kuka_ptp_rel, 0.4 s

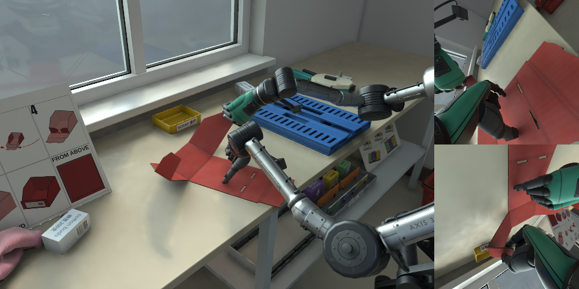R joints 57 26 -44 96 14 -75 -70, 677 -170 922, 77 -58 -27, 30 70 -64, 0, tips 14 41 123, 17 52 124, 7 45 63, -10 43 56, -22 42 51. L joints 55 15 -41 80 58 -67 -64, 604 -15 816, 41 -3 -91, 4 100 -1, 50, tips 11 -3 125, 14 -92 126, 6 -44 71, -10 -41 64, -21 -39 57. Torso joints 202. Base. Camera 333 792 1410, 32 -80 -51, -93 -37 0

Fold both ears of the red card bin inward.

R: PTP_REL {A1 0.37, A2 -5.03, A3 0.69, A4 -1.07, A5 -5.00, A6 -9.57, A7 10.54}
R: SET_thumb({thumb_x 1.4, thumb_y 0.0, thumb_z 0.4})
L: GRIP(55.1)
L: SET_index({index_x 0.0, index_y -1.5, index_z -0.6})
L: SET_middle({middle_x 0.0, middle_y 0.1, middle_z 1.0})
